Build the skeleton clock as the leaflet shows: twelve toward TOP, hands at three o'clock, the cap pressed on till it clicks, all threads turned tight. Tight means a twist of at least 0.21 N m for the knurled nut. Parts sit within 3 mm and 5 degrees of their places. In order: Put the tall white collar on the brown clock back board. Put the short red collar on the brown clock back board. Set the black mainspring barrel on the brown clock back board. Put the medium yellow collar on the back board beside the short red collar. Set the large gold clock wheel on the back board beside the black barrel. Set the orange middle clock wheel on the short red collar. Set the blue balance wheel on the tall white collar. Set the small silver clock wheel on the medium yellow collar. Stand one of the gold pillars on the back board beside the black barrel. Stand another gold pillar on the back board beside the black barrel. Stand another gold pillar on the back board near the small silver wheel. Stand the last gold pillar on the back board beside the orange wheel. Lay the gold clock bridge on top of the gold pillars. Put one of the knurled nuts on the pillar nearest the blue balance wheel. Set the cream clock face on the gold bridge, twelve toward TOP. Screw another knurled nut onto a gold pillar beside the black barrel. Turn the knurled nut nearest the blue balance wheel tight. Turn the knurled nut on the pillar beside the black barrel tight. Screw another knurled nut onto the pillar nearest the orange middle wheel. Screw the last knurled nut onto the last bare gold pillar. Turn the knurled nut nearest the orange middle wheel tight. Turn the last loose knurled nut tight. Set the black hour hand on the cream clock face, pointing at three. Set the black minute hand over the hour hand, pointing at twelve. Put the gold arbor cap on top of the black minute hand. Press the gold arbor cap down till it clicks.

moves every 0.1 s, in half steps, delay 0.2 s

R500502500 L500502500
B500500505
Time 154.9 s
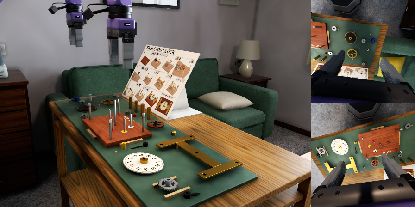C517 R474530443500600500451500587094e458461362 L415525538500600500451500587094e378446468

B500500518
R498502501 L498502501 B500500536
B500500552
R496502505 L493504504 B500500563
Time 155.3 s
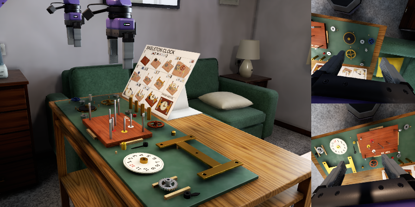C517 R473530448500600500447500585094e460461366 L409525540500600500447500585094e375446469

R496502505 B500500568
B500500568
B500500562
B500500551
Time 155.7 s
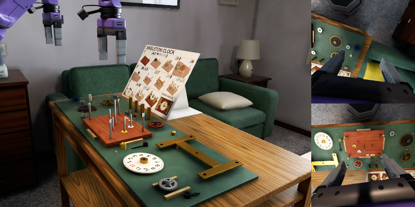C517 R461530469500600500432500573094e465461387 L381525548500600500432500573094e362446470

B500500536
R502502496 B500500518
R504502495 L506502499 B501500498
B505500478
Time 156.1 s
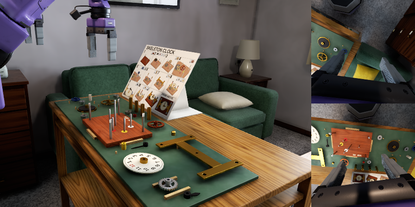C517 R453530481500600500424500565094e466461399 L364525550500600500424500565094e354446470

B509500459
R506504499 L507502500 B512499445
L507502500 B514499436
B515499435
